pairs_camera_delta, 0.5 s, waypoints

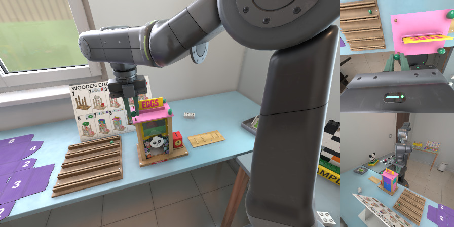R -129 -4 534, 3 84 54, 96 -18 22, 17. Base. Camera 1303, -3 -84 -54

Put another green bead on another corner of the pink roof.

position x=+5 y=+16 z=+11 rotation rx=-0.1 ry=+0.4 rz=+0.2 grip=-17 | base forward=+0 left=-1 turn_left=+0.0
